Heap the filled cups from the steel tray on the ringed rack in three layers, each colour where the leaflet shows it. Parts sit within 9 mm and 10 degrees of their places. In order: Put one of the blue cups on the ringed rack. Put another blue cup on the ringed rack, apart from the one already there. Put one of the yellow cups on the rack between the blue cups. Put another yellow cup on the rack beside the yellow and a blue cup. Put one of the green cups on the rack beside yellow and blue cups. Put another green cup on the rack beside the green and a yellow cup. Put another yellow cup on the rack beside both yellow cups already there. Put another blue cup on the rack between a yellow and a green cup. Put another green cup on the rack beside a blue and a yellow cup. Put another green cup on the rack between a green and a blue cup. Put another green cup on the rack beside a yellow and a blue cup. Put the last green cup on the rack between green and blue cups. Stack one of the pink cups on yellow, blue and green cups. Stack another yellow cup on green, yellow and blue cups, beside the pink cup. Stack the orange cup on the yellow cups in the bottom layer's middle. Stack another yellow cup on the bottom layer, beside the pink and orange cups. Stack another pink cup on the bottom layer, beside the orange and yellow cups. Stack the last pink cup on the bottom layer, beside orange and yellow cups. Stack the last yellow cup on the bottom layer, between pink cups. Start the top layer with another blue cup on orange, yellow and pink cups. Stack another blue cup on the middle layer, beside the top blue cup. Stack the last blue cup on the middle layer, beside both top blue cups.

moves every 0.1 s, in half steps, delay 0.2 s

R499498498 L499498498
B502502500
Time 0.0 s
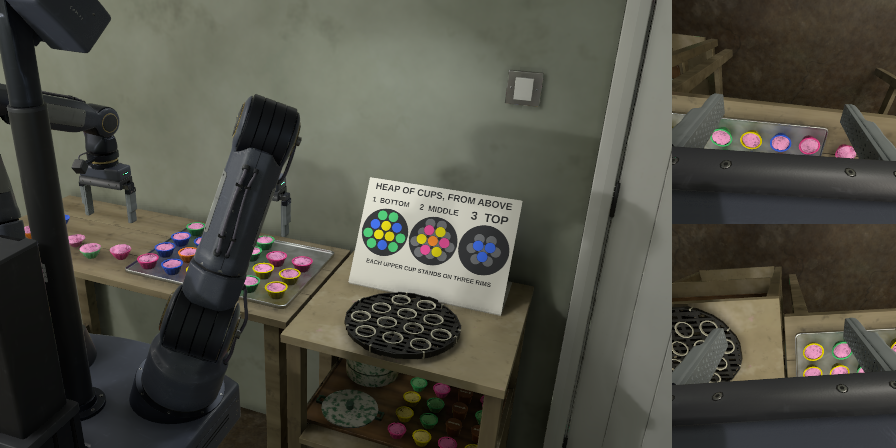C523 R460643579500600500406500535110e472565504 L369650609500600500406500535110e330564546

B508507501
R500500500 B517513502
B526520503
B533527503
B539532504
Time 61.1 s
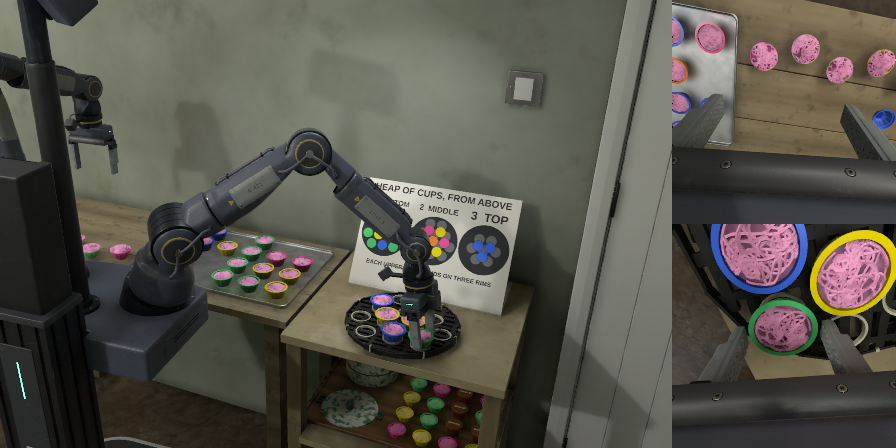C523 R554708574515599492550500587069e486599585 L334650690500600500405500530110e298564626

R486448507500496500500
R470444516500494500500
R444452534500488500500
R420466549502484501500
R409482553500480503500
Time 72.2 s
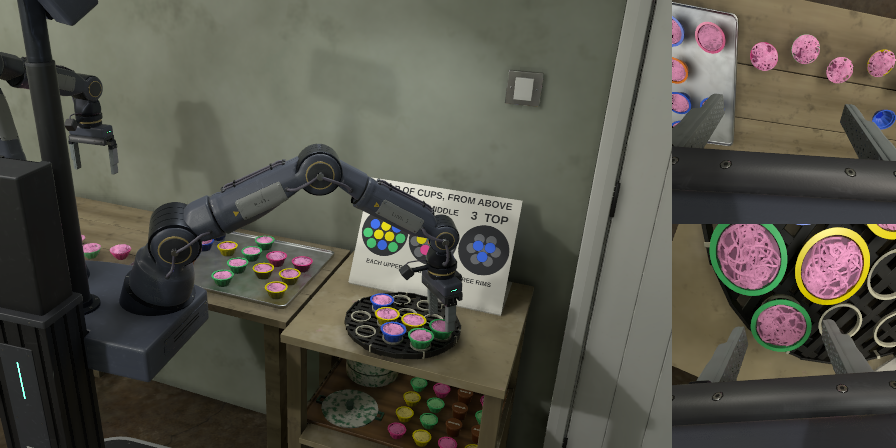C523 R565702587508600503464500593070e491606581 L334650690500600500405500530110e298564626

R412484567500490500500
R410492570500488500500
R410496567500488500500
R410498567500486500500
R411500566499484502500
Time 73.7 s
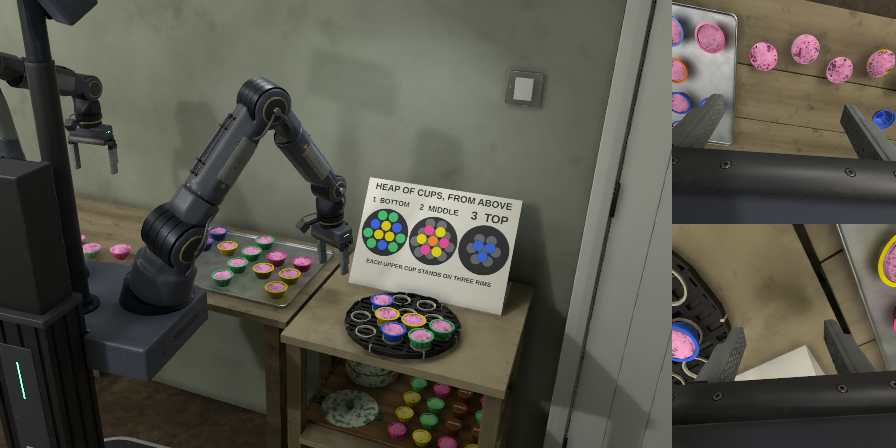C523 R497695640507600507430500572073e460576599 L334650690500600500405500530110e298564626

R411500568500482500500
R412500567500482500500e476504537
R408500569502482501500
R412500567502482501500
R414498568500482500500
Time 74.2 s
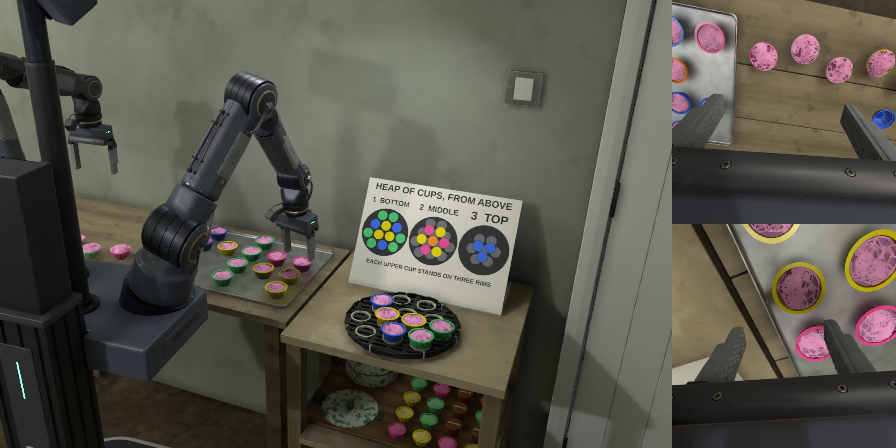C523 R473695658505600507419501558073e452576609 L334650690500600500405500530110e298564626

R411500568500484500500
R412500567500486500500
R414500565502486501500
R412500567502486501500
R410504567500486500500
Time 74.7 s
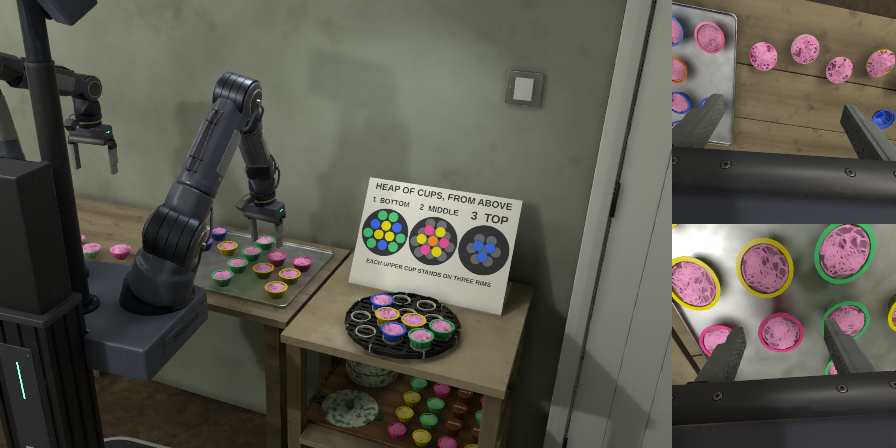C523 R452696675504600507412501547073e444578619 L334650690500600500405500530110e298564626

R412508567500488500500
R420512561502492501500
R438518547502494501500
R455524533
R473524519501496498500
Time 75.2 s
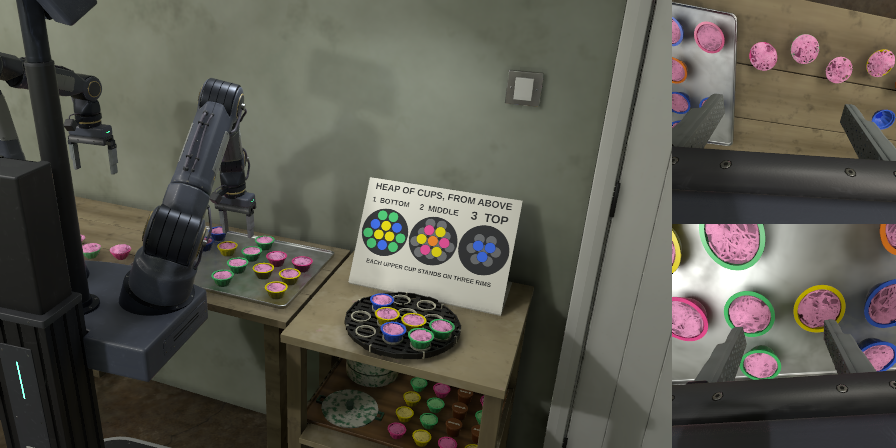C523 R428698694503600508407500536073e431586634 L333650690500600500405500530110e298564626

R488516508
hold
hold
hold
hold
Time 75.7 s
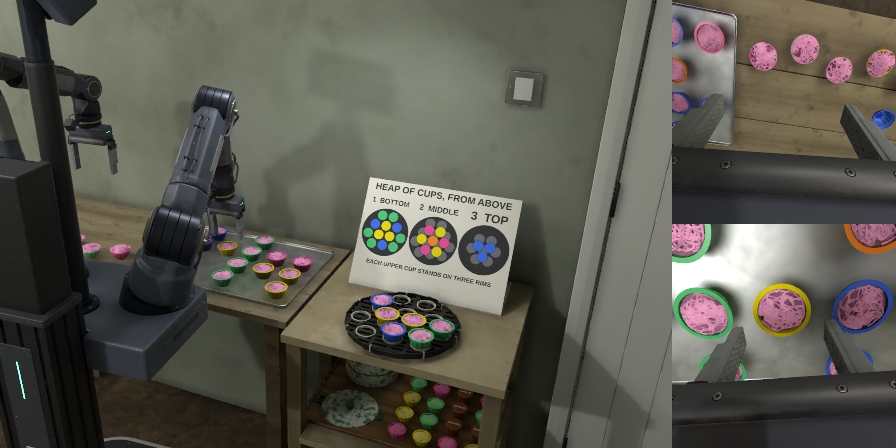C523 R422702698504600508406501534073e428590637 L333650690500600500405500530110e298564626

hold
hold
R503498497
hold
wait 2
R500522497
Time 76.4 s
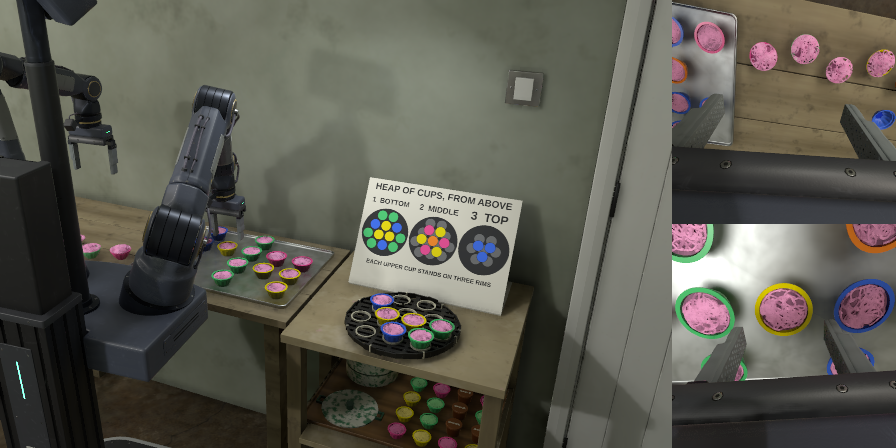C523 R423702698503600508406500534073e429589637 L333650690500600500405500530110e298564626

R500542497
R501542496
R500530497
R500514497
hold
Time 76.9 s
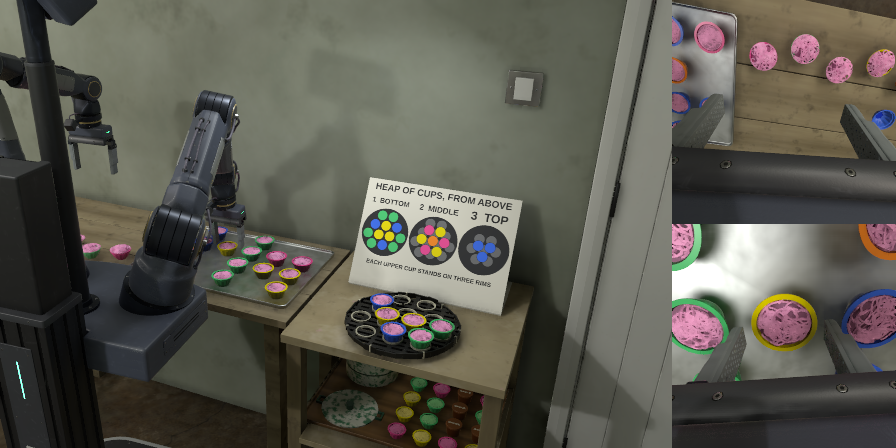C523 R423710697503600508406500534073e428594640 L333650690500600500405500530110e298564626

hold
R500498497500500500483
hold
hold
hold
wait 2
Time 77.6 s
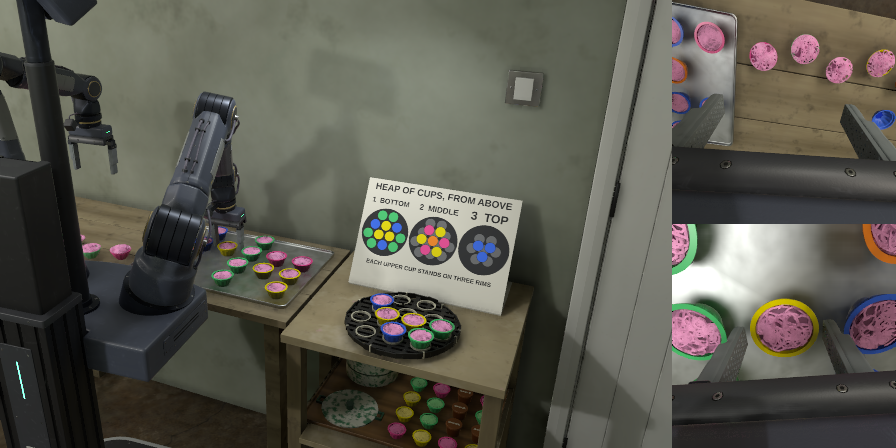C523 R423711697503600508406501534059e428594640 L333650690500600500405500530110e298564626

hold
R500498500500500500497
hold
R500500497
hold
R500490497
R500474497
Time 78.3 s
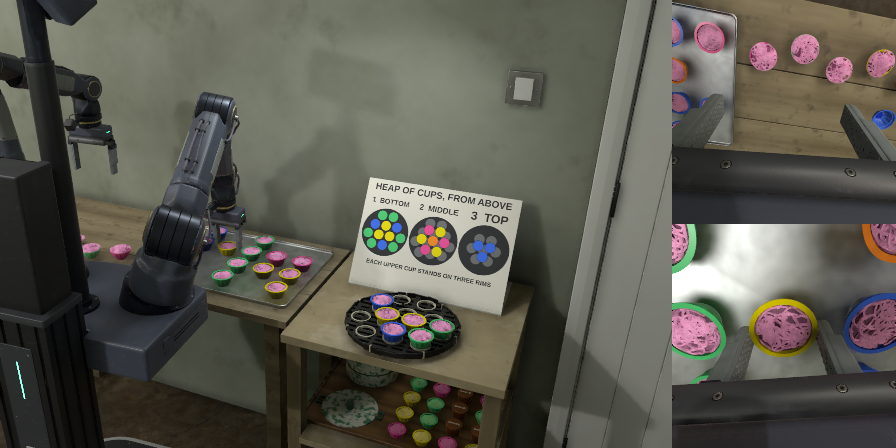C523 R423711698504600508406501534059e428594641 L333650690500600500405500530110e298564626

R505454494502502501500
R517440486
R538436472500504500500
R564446455500506500500
R581464443499508502500
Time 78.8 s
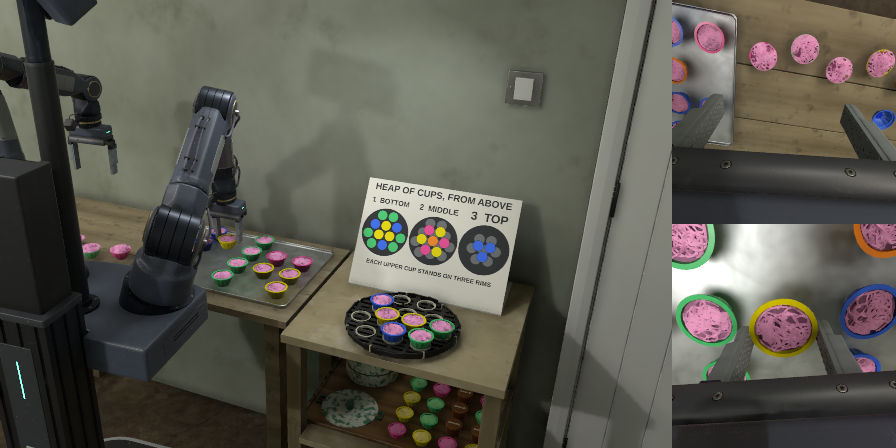C523 R424703696503600508406500535059e430589636 L333650690500600500405500530110e298564626

R589480437499510502500
R588490436500510500500
R591494436500512500500
R589498437500512500500
R592498434498512499500
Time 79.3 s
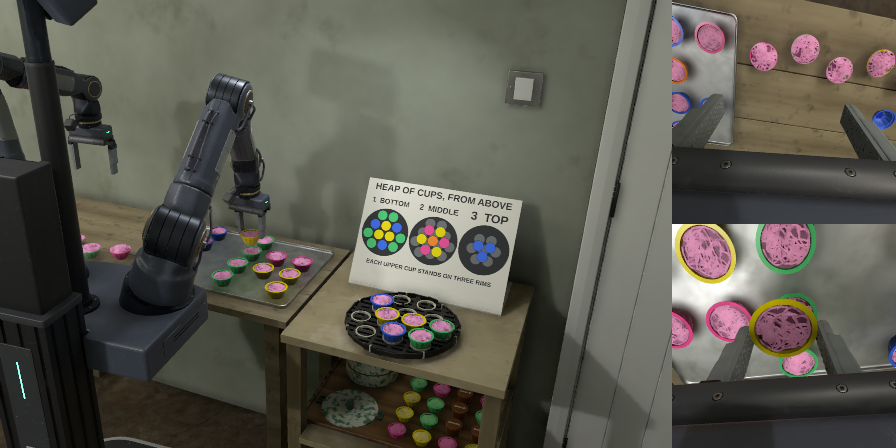C523 R445694682503600508409500542059e441580622 L334650690500600500405500530110e298564626

R589498434498514499500
R591498436500514500500
R589498437500514500500
R591496436500514500500
R589496434498514499500
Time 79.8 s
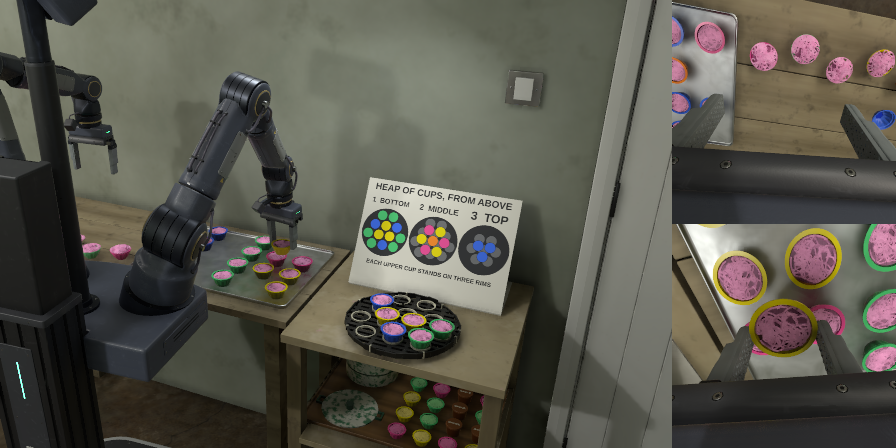C523 R468694666504600507415500552059e452577611 L334650690500600500405500530110e298564626

R586498437498514499500
R586498437500514500500
R591498436501514498500
R589498434501514498500
R589498437500514500500
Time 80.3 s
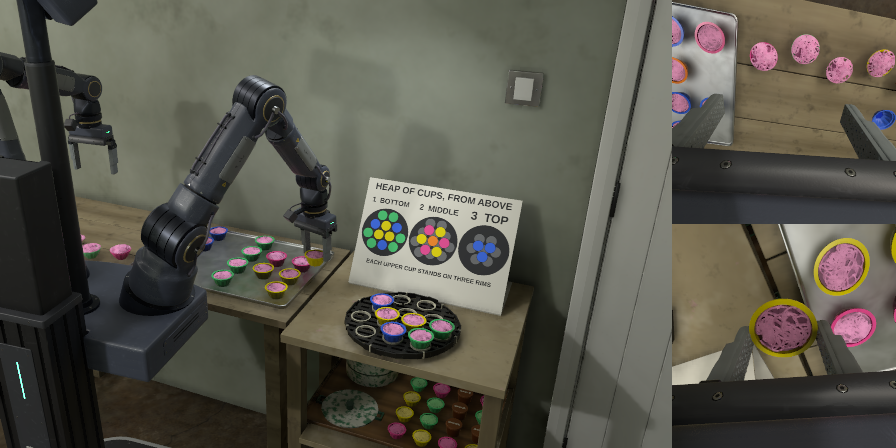C523 R495693647505600507423500564059e462577599 L334650690500600500405500530110e298564626

R589496437500514500500
R591496436498514499500
R588498436498512499500
R588498436500510500500
R588500436501510498500
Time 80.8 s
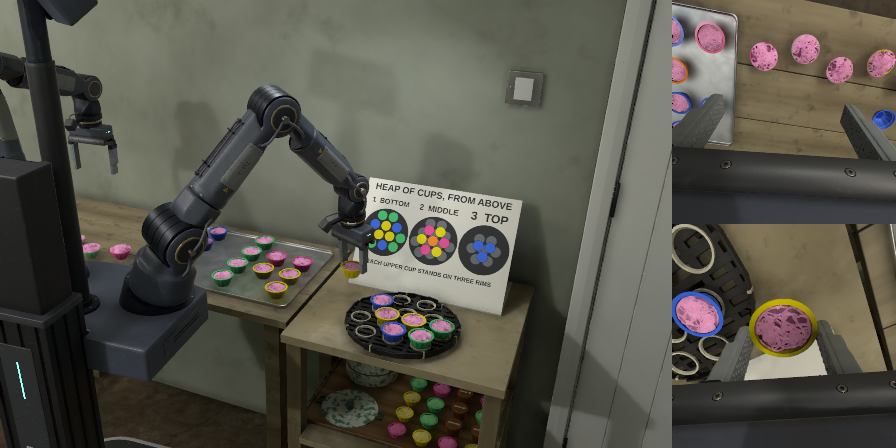C523 R519693630506600506432500573059e470582593 L334650690500600500405500530110e298564626

R588502436501510498500
R581506441500508500500
R572510448498506499500
R553516461498504499500
R535520472
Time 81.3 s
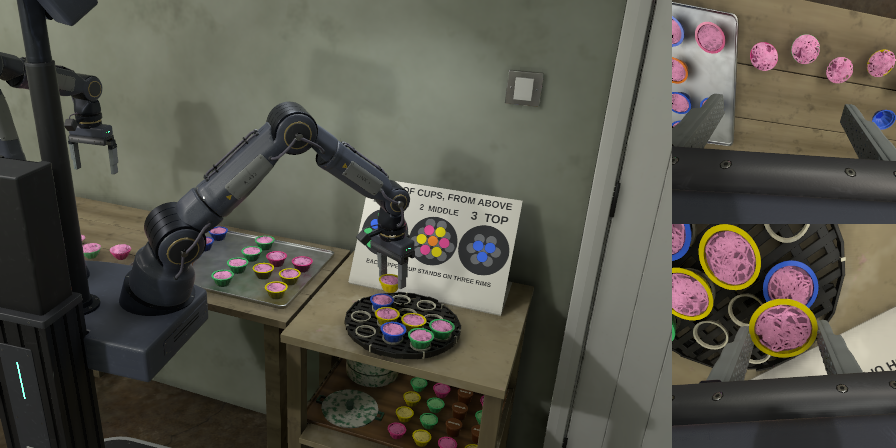C523 R542694614506600505438500579059e480591589 L334650690500600500405500530110e298564626

R517516486501502498500
R507508492
hold
hold
hold
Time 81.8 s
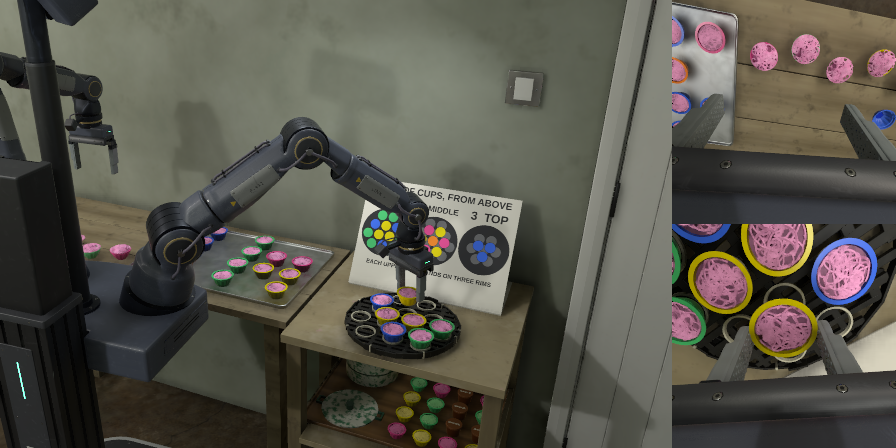C523 R549699609507600505440500580059e483595588 L334650690500600500405500530110e298564626

hold
R497496500
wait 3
R497518500
R496538502
R497540500
R498530499
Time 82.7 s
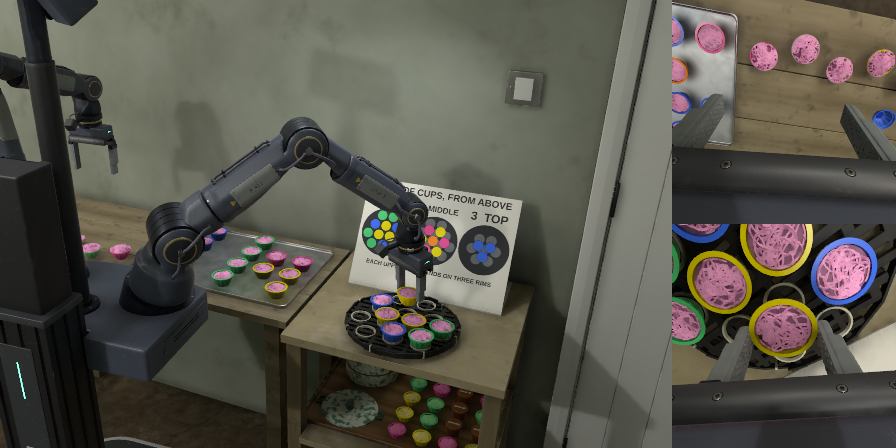C523 R549701610507600505440500580059e484597589 L334650690500600500405500530110e298564626

R498520499
R498512499500500500506
R498502499
hold
hold
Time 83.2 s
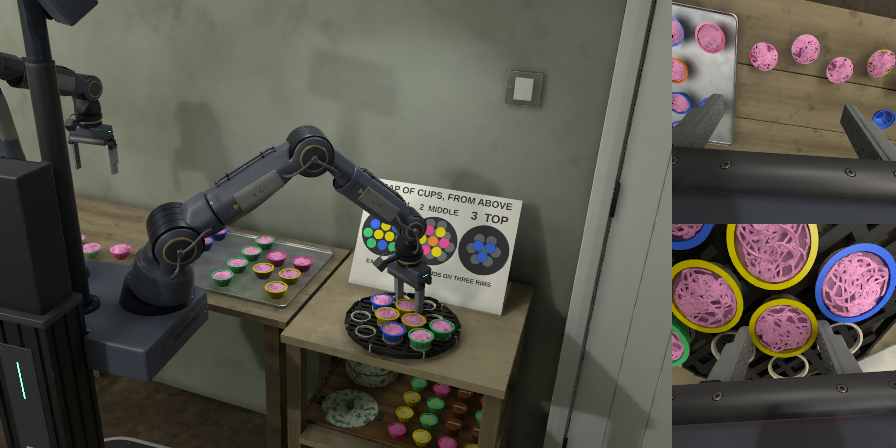C523 R549708610507600505440500580059e486600589 L334650690500600500405500530110e298564626

hold
hold
hold
hold
R498482499
R494464500500500500513
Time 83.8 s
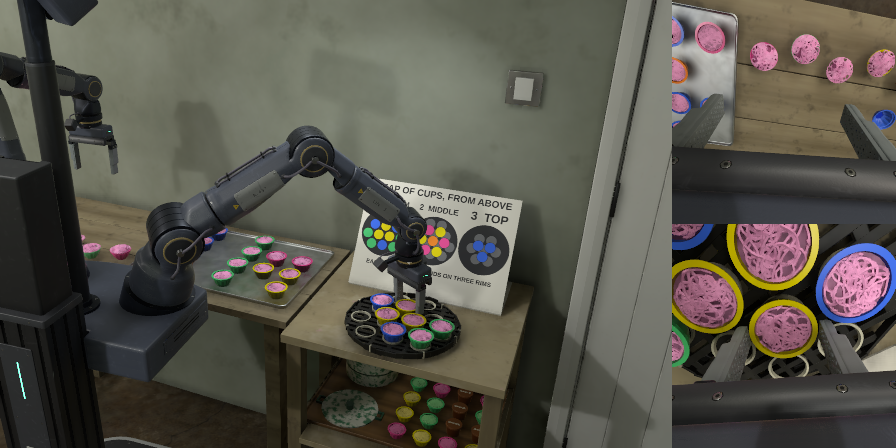C523 R549708610507600505440500580065e486600589 L334650690500600500405500530110e298564626

R485448508
R470442522500498500500
R448452542500494500500
R427468559500492500500
R417482568500490500500
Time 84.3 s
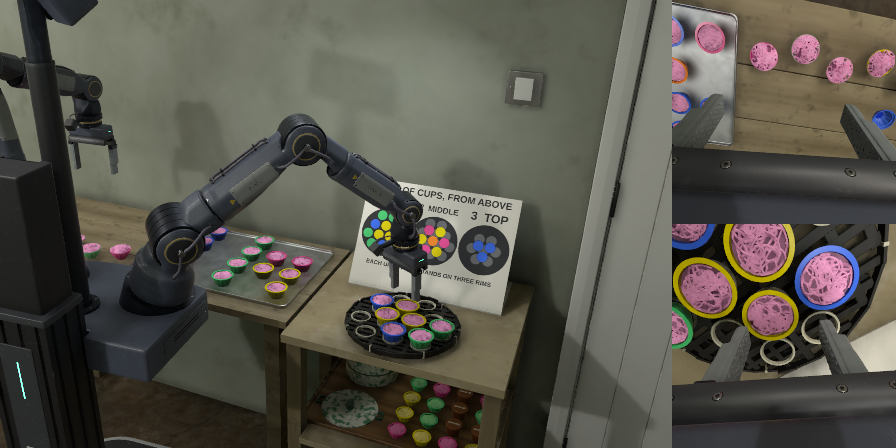C523 R543697614507600505438500579076e480591590 L334650690500600500405500530110e298564626

R415492570500490500500
R413496570500490500500
R413498570500488500500
R415498570500488500500
R415500570502488501500
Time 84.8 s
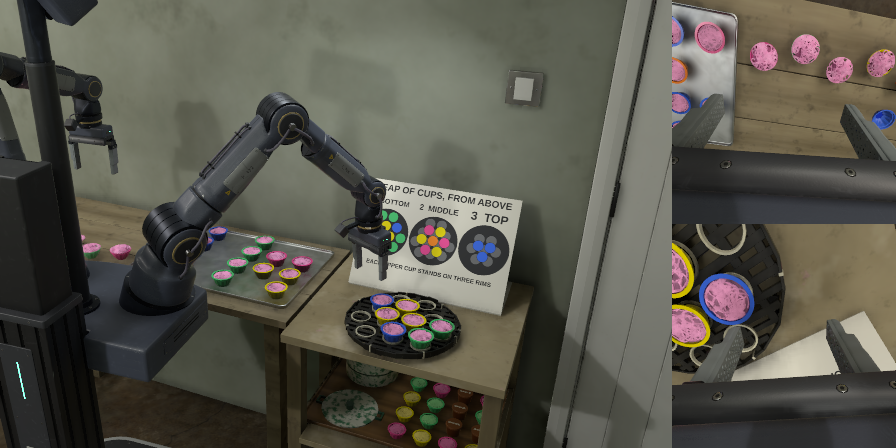C523 R523694631507600506432500573078e472584594 L334650690500600500405500530110e298564626

R413500570502486501500
R415500567500486500500
R415500570500484500500
R414500571500484500500
R413498570500484500500
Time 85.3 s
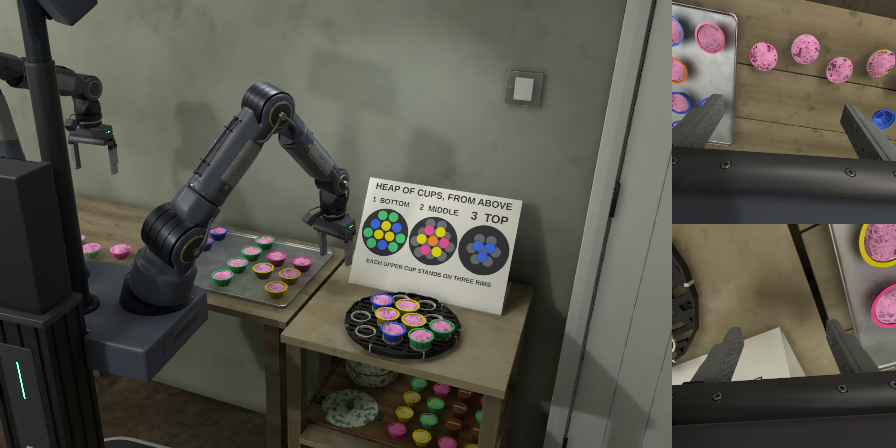C523 R500695650506600506423500564078e464580602 L334650690500600500405500530110e298564626

R413498570500484500500
R413498570502484501500
R417500568502484501500e477510538
R417500568500484500500e474512541
R415500570500484500500
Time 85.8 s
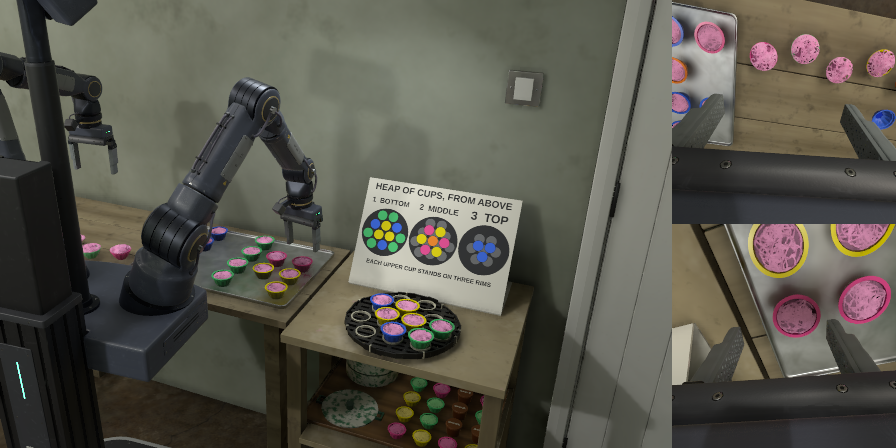C523 R478695669505600507415500552078e455580613 L334650690500600500405500530110e298564626

R414500568502486501500
R417500568500486500500
R415498570500484500500
R415498570500486500500
R417500568502488501500
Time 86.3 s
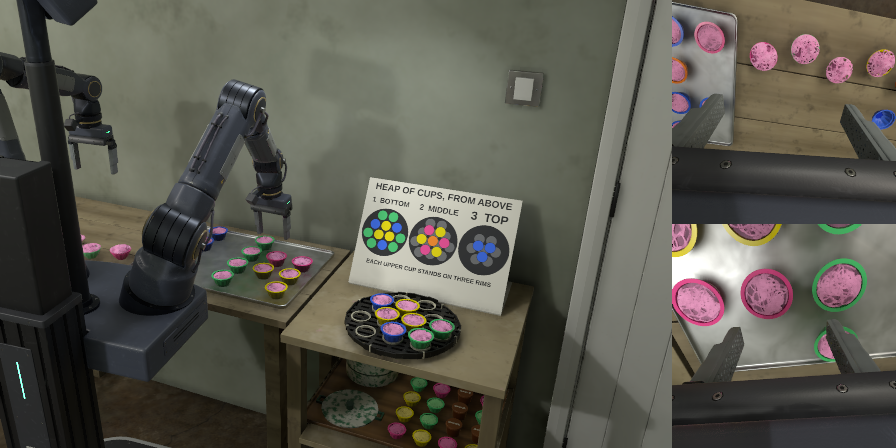C523 R455695688504600508408500540078e447584624 L334650690500600500405500530110e298564626

R415500567502486501500
R413500570502486501500
R414500571500488500500
R415504570501490498500
R419508565503492500500
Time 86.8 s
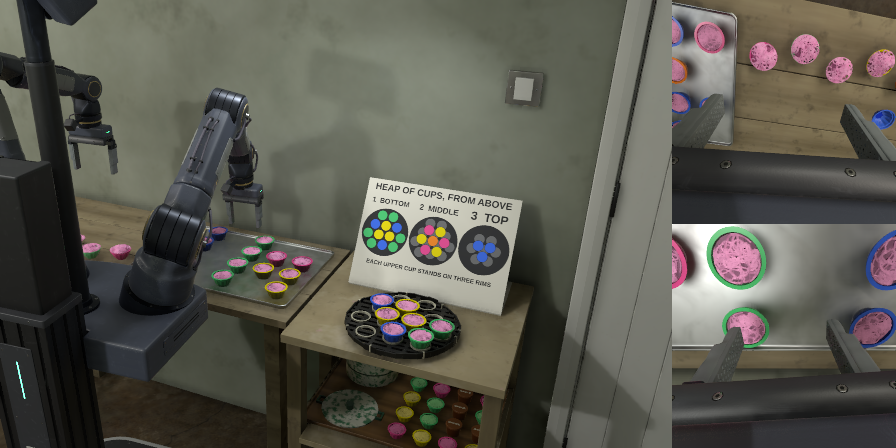C523 R432695707502600508404500528078e436591636 L334650690500600500405500530110e298564626

R426512557502494501500
R438518550500494500500
R457522534
R477524520502498501500
R491514508
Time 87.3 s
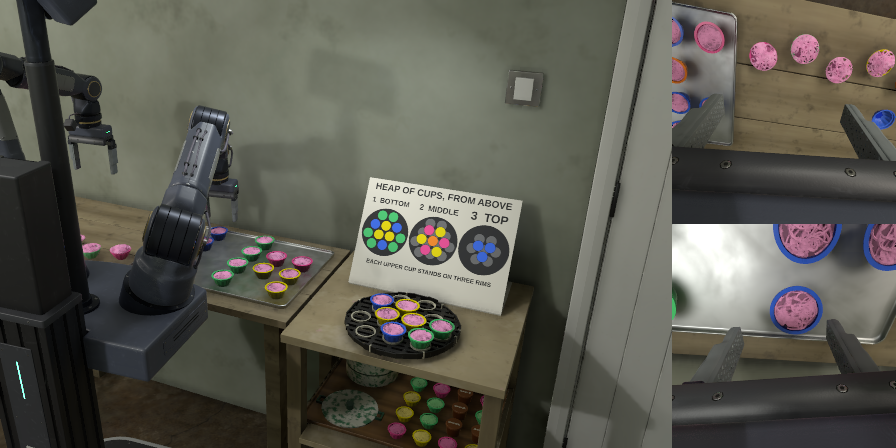C523 R412700723502600508402501521078e421607649 L333650690500600500405500530110e298564626

hold
R501498498
hold
R501504498
R503522497
R504540495
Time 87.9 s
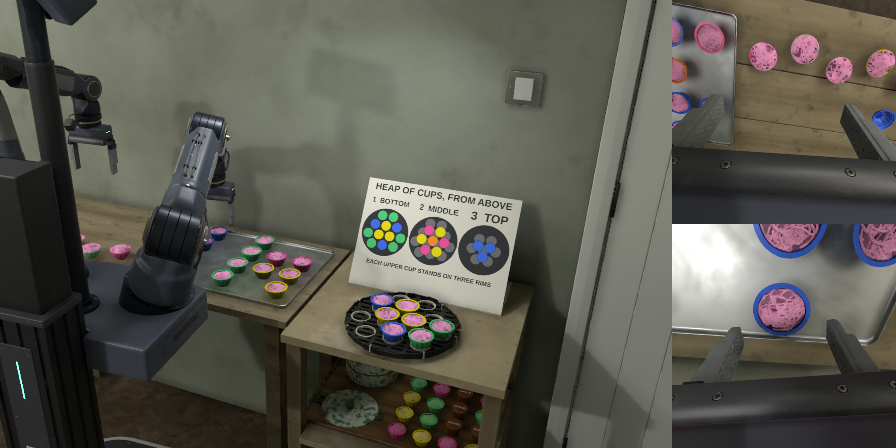C523 R411702725501600508402500521078e421609650 L333650690500600500405500530110e298564626

R504542495
R503532497
R500516497
hold
hold
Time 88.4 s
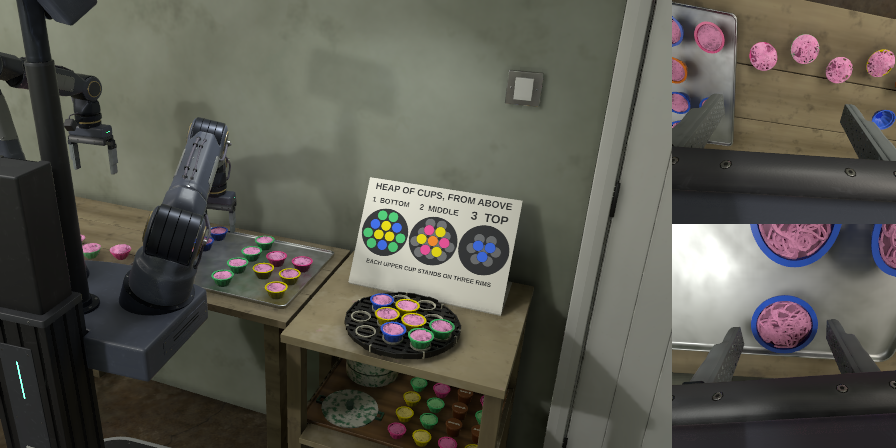C523 R411710724501600508402500521078e421613652 L333650690500600500405500530110e298564626

R501498498501498498478
hold
R500498497500500500500
hold
hold
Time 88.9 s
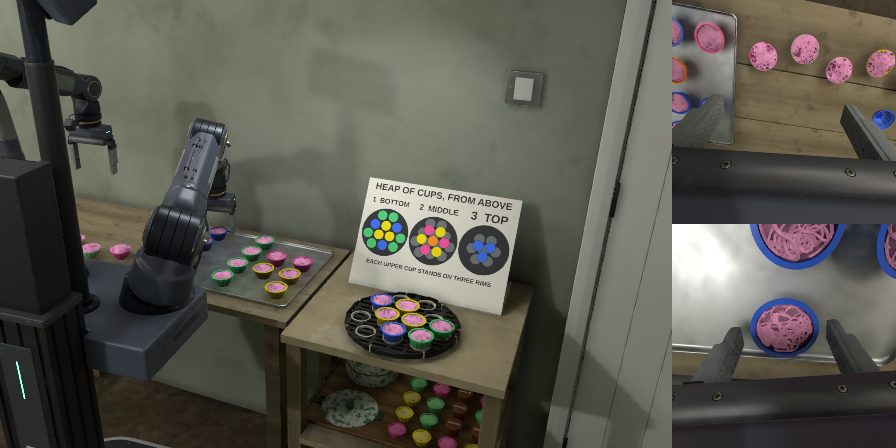C523 R411711724502600509402500520078e420613652 L333650690500600500405500530110e298564626

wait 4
R501498498
R503500497
R503500497
hold
hold
R501482498
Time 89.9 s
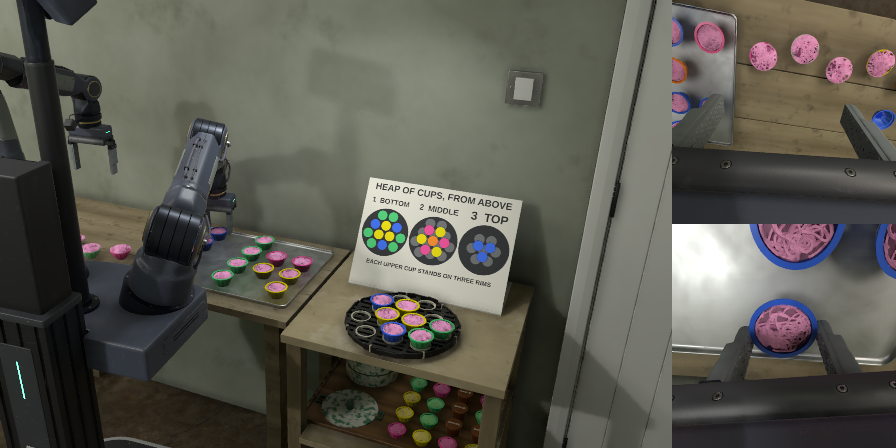C523 R412711724502600509402500521059e421613652 L333650690500600500405500530110e298564626

R501462498
R511442491500502500500
R525436477500504500500
R551442457500506500500
R573456441500506500500
R587472430500508500500
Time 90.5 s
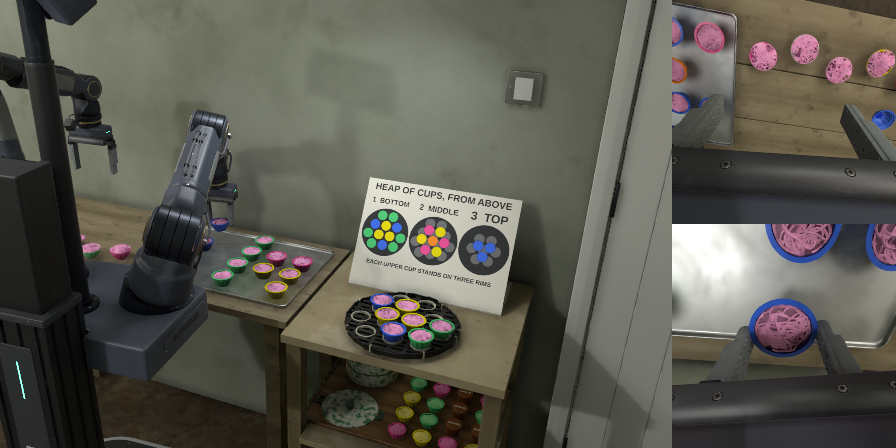C523 R414701722502600509402500522059e422606648 L333650690500600500405500530110e298564626

R589486429499510502500
R590494427499510502500
R590496427498510499500
R587498427498512499500
R587498427500512500500
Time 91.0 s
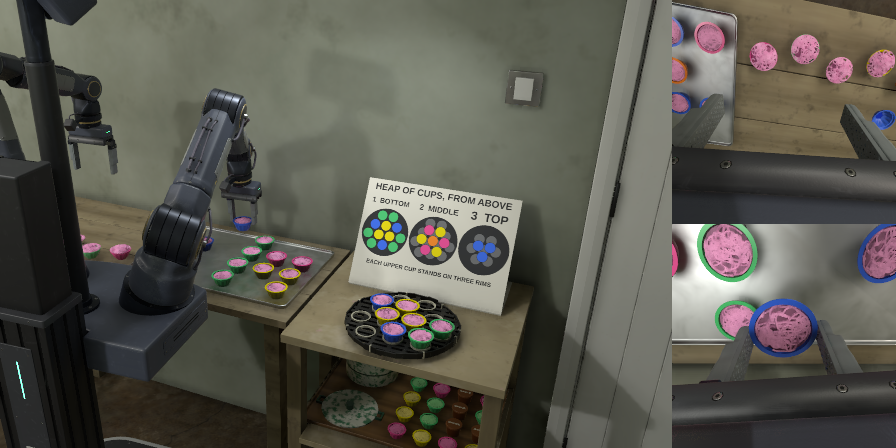C523 R436694705502600509404499529059e436591636 L333650690500600500405500530110e298564626

R590498427500512500500
R589496429500514500500
R589498429500514500500
R590498427500514500500
R587498427500514500500
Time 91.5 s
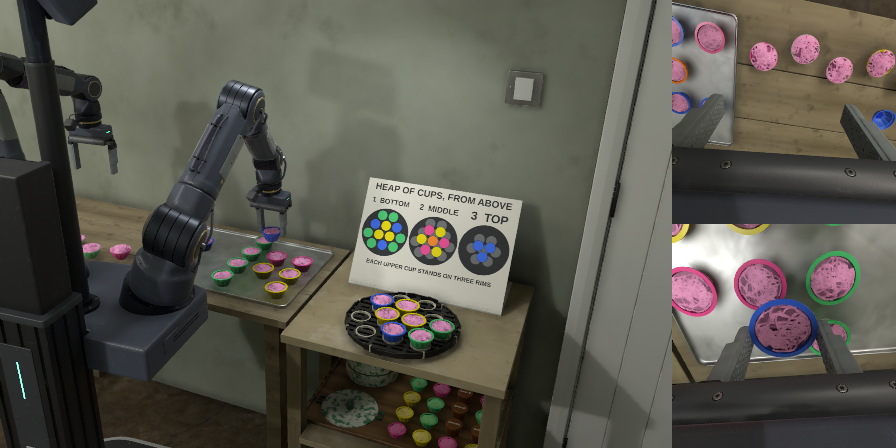C523 R459694687503600508408500540059e447584624 L334650690500600500405500530110e298564626

R589496429498516499500
R587498430498514499500
R589498429500514500500
R587498427500516500500
R590496427500516500500
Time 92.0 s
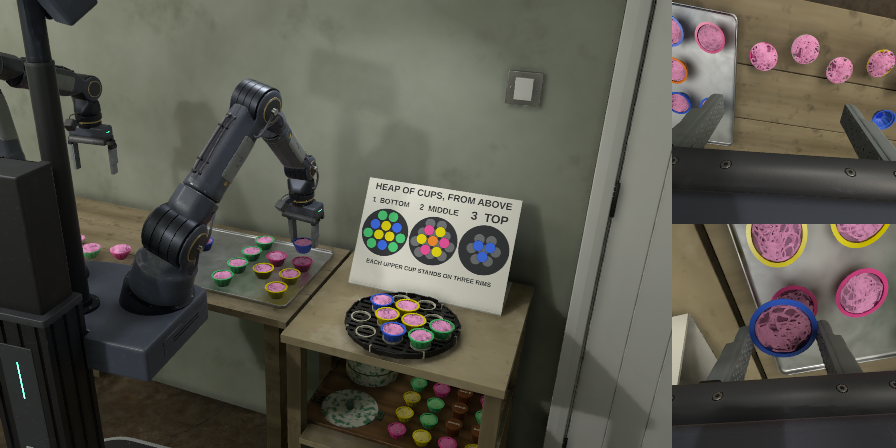C523 R485694666505600507415500553059e459581610 L334650690500600500405500530110e298564626

R589498429500514500500
R589498429500514500500
R586498429498514499500
R587496427498514499500
R587496427501514498500
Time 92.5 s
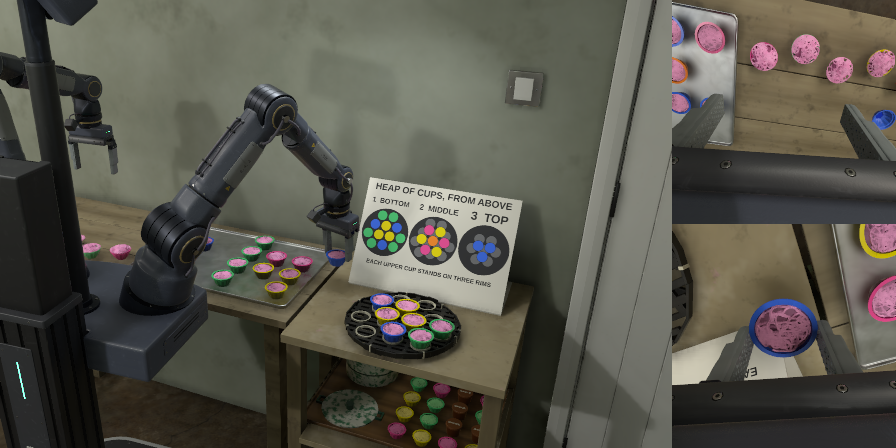C523 R507694649505600507422500563059e466582602 L334650690500600500405500530110e298564626

R587498430501512498500
R587498430500512500500
R587498427500512500500
R589498426500512500500
R587498427498510499500
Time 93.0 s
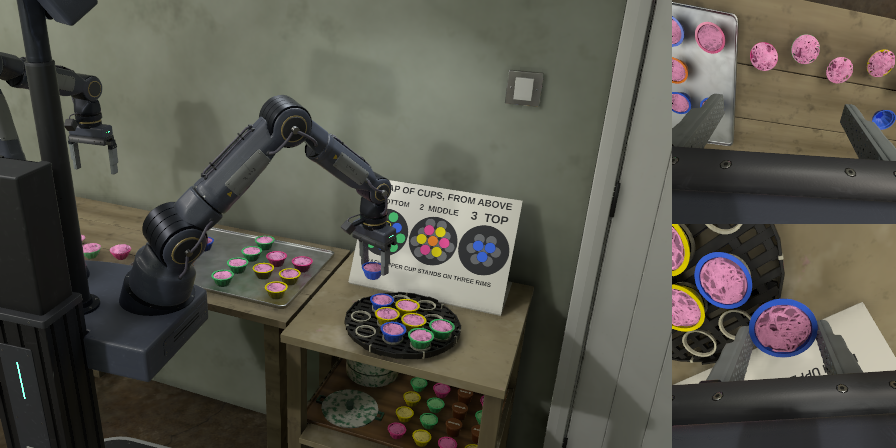C523 R533693629506600506431500573059e476588593 L334650690500600500405500530110e298564626

R587500430500508497500
R583504432501508498500
R576508437500506500500
R564512445500506500500
R543518463
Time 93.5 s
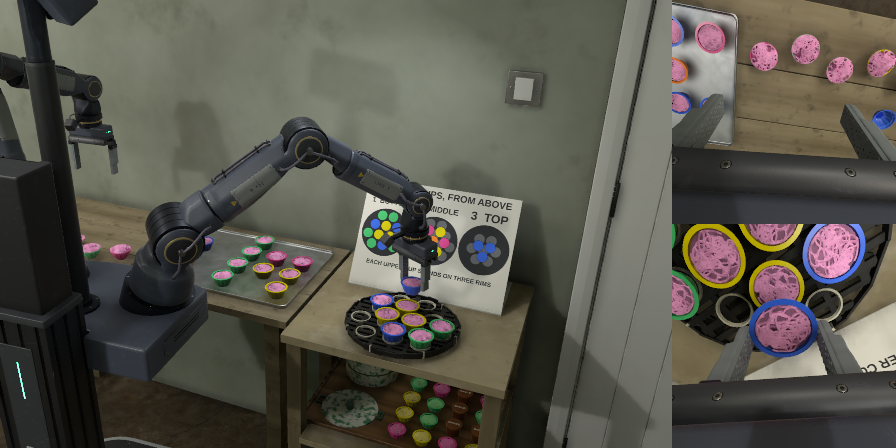C523 R554694612507600506437500578059e484597589 L334650690500600500405500530110e298564626

R527522476
R512514489
hold
hold
hold
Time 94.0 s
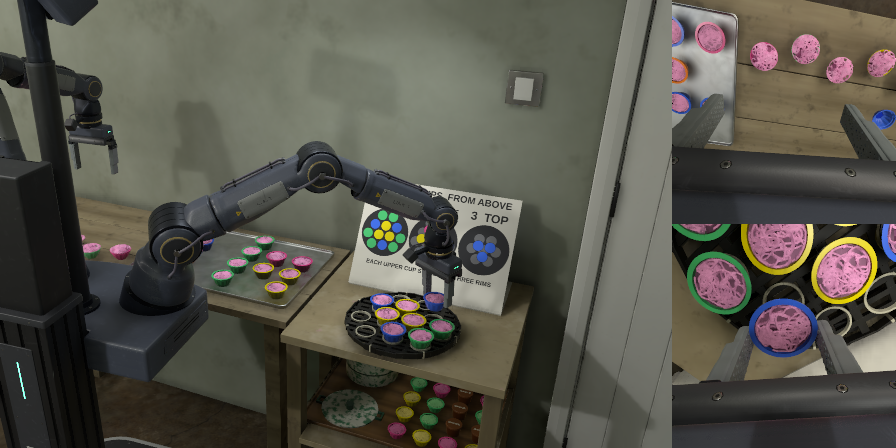C523 R565699603506600505439500579059e491608586 L334650690500600500405500530110e298564626

hold
hold
R497496500
R494496500
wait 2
R498498499
R498500499
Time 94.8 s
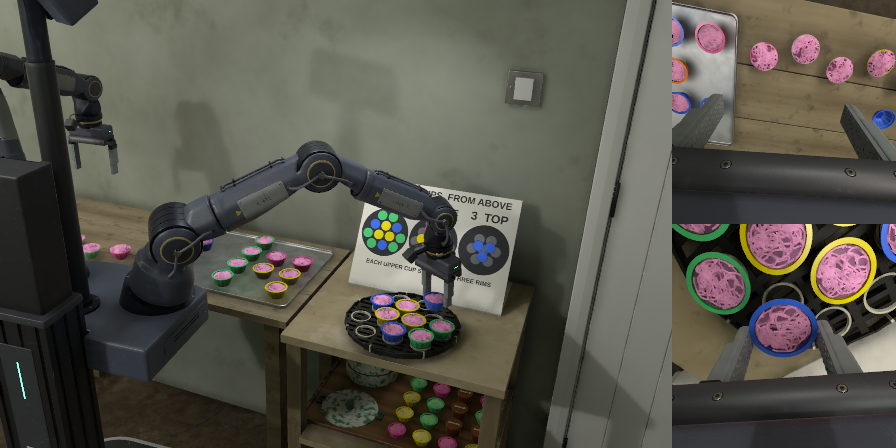C523 R565699603507600505439500579059e491607586 L334650690500600500405500530110e298564626

R498518499
R498536499
R498540499
R498530499
R497518500
